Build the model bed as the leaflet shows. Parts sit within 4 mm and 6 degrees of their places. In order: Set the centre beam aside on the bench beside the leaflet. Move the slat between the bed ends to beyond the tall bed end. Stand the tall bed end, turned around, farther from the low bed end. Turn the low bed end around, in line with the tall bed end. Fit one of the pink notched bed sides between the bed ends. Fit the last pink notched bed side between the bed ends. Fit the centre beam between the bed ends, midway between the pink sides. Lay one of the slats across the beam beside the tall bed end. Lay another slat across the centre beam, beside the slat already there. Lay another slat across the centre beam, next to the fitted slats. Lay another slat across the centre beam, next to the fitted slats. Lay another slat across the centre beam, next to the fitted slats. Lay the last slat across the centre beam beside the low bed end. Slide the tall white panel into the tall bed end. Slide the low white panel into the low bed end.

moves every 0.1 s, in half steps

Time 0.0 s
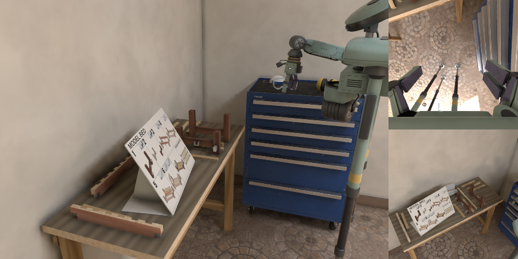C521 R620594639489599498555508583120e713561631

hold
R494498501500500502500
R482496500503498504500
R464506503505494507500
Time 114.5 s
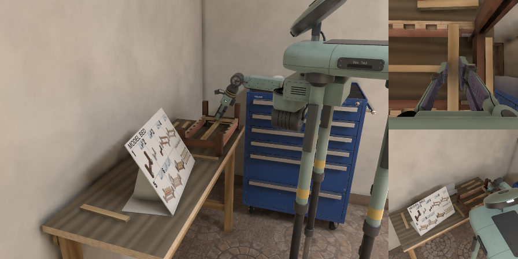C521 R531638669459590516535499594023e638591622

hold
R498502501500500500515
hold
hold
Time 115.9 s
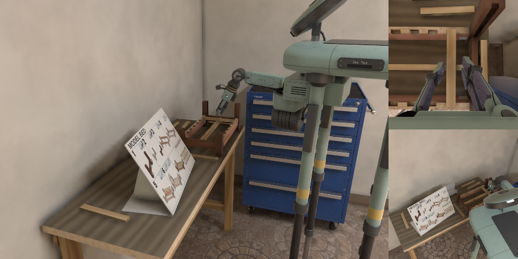C521 R533630671458589516534500594038e639588621

R508486549
R508486549
R510480548
R514470553
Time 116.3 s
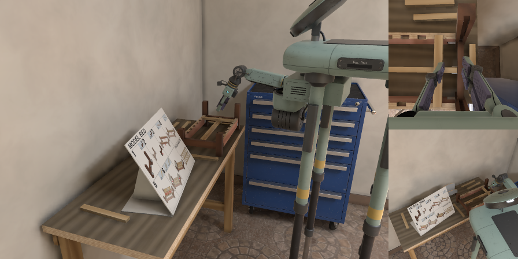C521 R535627681456588516534500594038e636588622

R516466563499500498500
R511482561498500496500
R505506552498500496500
R497536545500500496500
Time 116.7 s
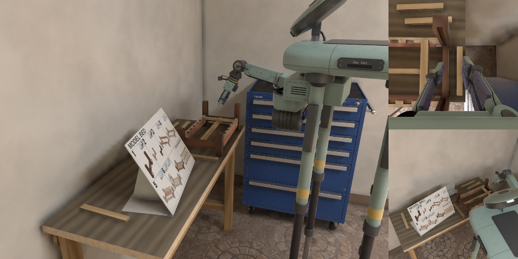C521 R537623693458589515534501594038e630587625

R493562540
R488580529
R488582518
R489570509
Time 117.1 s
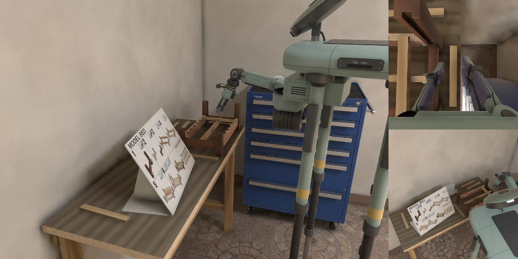C521 R535638699459590515534500594038e625594628

R492550506
R494526502
R498508501
hold
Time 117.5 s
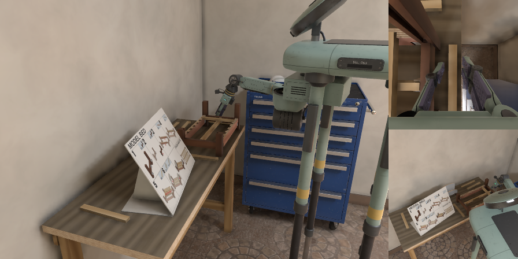C521 R534645700459590515534500594038e624597628

hold
hold
R497514499499500498500
R496526500
R494536501
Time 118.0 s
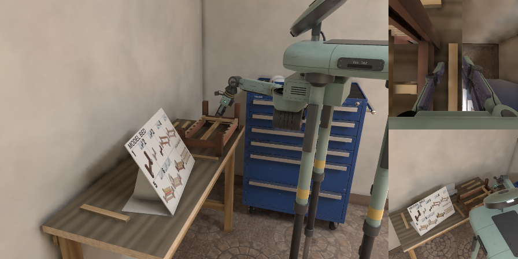C521 R533648700460590515534500594038e623598629

R492534501
R492532501
R494528501
R498516501
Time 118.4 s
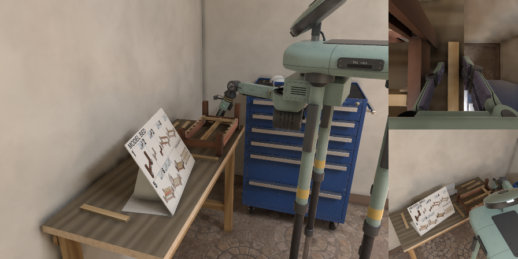C521 R532655700460590515534500594038e622601629

hold
hold
R500500500500500500462
hold
hold
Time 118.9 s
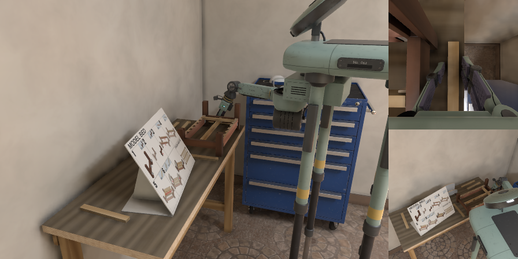C521 R532655700459590515534500594033e622602629

hold
hold
hold
hold
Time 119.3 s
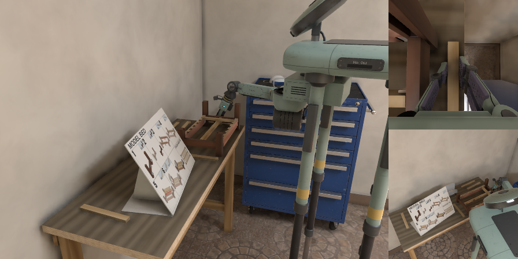C521 R532655700459590515534500594023e622602629

hold
hold
hold
R501480502
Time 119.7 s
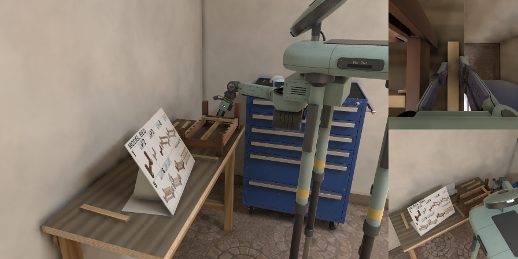C521 R532655700459590515534500594023e622602629

R501458502
R502432504
R502418506
R506406515
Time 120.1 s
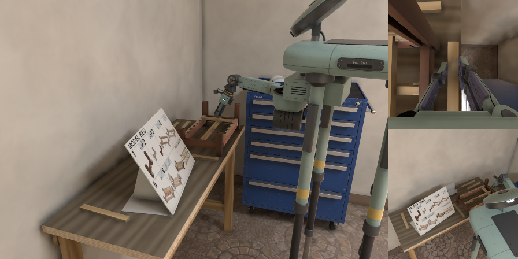C521 R532643701459590515534500594023e622596629

R509400522
R512400529501500497500
R511402532
R508416525503500497500
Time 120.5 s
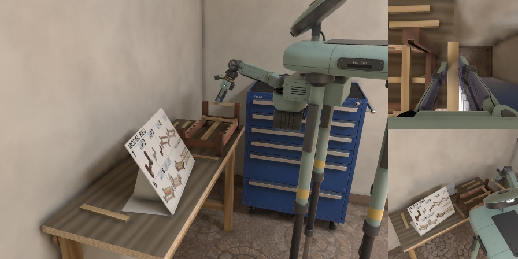C521 R534622706460591515534499594023e616585630

R504430514504500498500
R495450489506500498500
R490464465
R478474438506500498500
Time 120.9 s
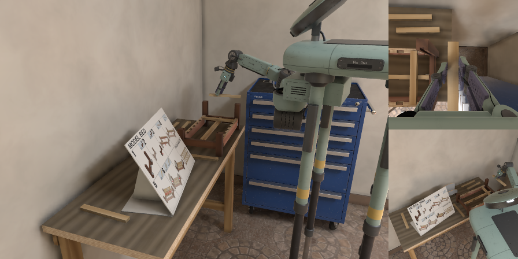C521 R534610705462591518534496594023e616578629

R470482415506498498500e541488485
R465492406506498498500e536492487
R467498412506500498500
R474504428507502497500
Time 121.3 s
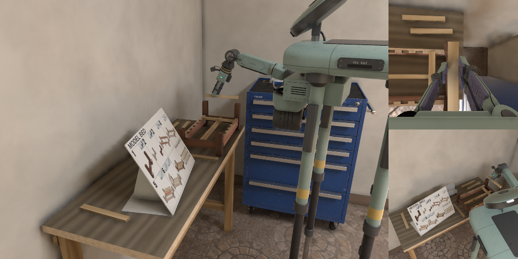C521 R528608689463590522534491594023e623576626

R479508441510502498500
R479516441510502498500
R475528430507500497500
R472546425
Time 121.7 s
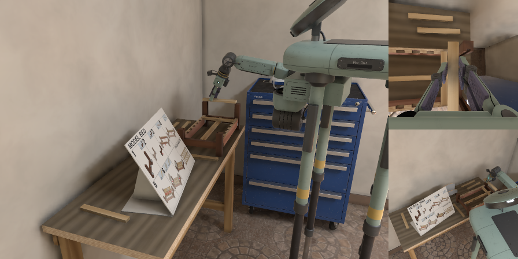C521 R523611674466589529535483592023e627573624

R471562427501498497500
R478576444
R485578461
R492568477
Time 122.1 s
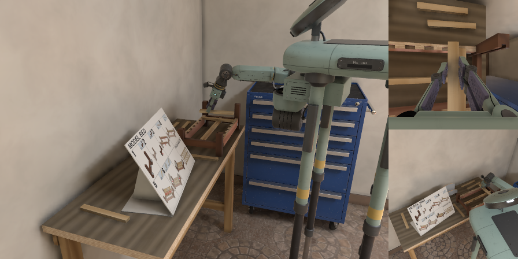C521 R518626662467589530534482592023e627576625

R496550491
R499526498
hold
hold
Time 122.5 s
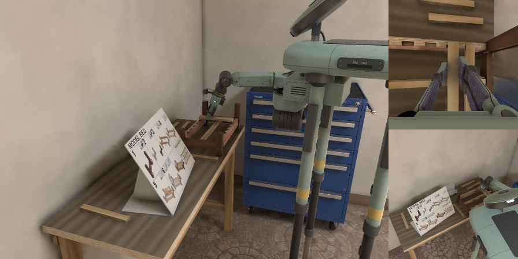C521 R518633660466589530534482592023e627579625

hold
hold
R502508499
R502518499
R500518500
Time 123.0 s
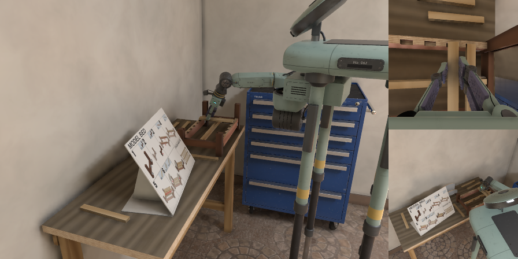C521 R518635660466589530534482592023e627580625

R500512500
R498508501
R496504502
hold
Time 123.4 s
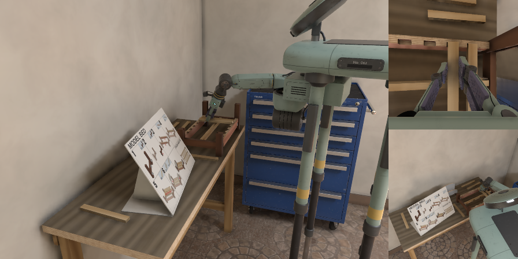C521 R517636660466589529534482592023e627581626

R500500500501502502500
R501502497502502504500
R500504496497500503500
R500504500487500505500
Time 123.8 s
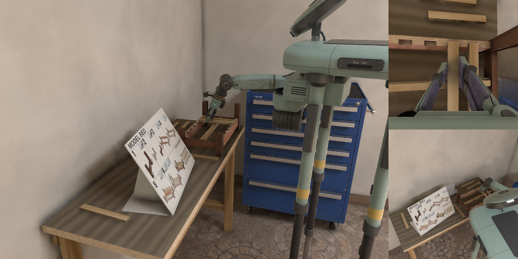C521 R517637660465589528535484592023e628582626

R502504504480500509500
R502508506480500509500
R502508506481500506500
hold
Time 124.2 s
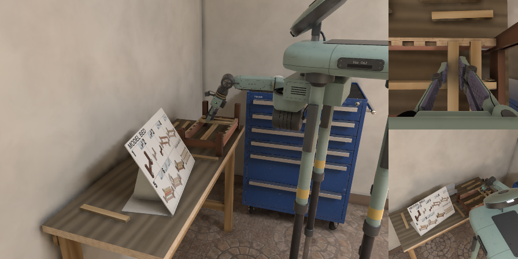C521 R518638661460590516535499594023e629587626

R501500502496500502500
R500500500
hold
R500500500500500500515
hold
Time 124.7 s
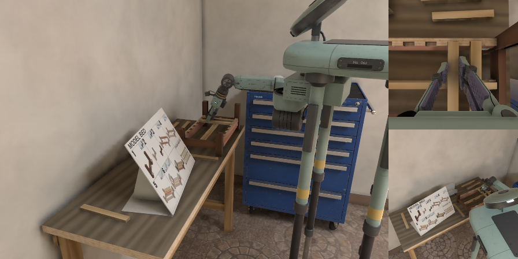C521 R518638661460590515535500594024e629588626

hold
hold
hold
hold
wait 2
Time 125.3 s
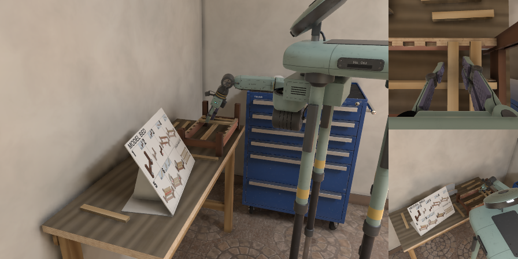C521 R518638661460590515535500594038e629588626

R504482498
R506464498500500500510
R502458499501504502500
R493468503501510502500
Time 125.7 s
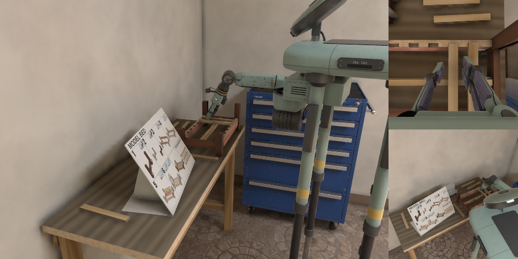C521 R518632661459590516536500593043e630585625

R478480509501518502500
R465486515502526504500
R456492519502534506500
R455496521504536505500
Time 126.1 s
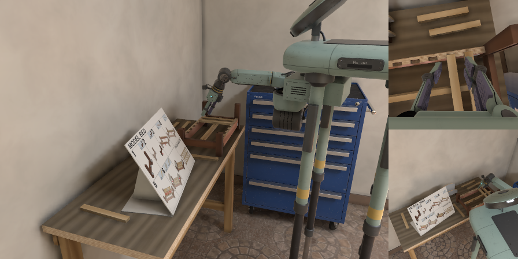C521 R512629664461589524552500585048e623581627

R453498522504536505500
R455500521504536505500
R455500521504538505500
R457502521506538504500
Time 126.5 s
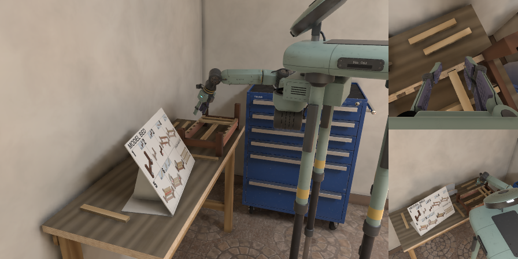C521 R502629668466587536573500569048e612577629

R461504521506538504500
R464506522505538502500
R462508523503538503500
R466514521503536501500
